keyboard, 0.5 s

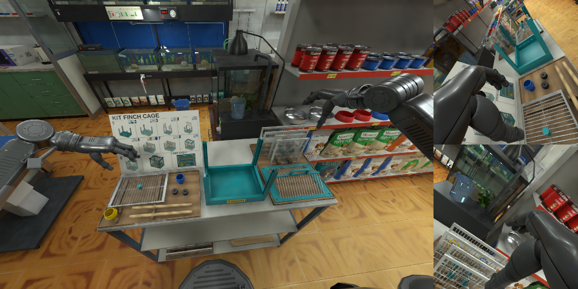R 368 293 488, -5 94 33, -15 -33 93, 96, tips 15 -12 123, 21 106 124, 4 106 125, -13 107 122, -28 104 102. L -355 419 349, 27 96 8, -92 28 -28, 79, tips 15 1 124, 24 -91 126, 6 -95 125, -10 -40 66, -21 -39 60. Base. Head -5 43. Camera 628, 0 68 73, 100 0 0

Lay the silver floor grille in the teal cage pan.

L> d1 f87 k3 j10 x42 thumb 0 -18 0 index 0 18 0 middle 0 19 0
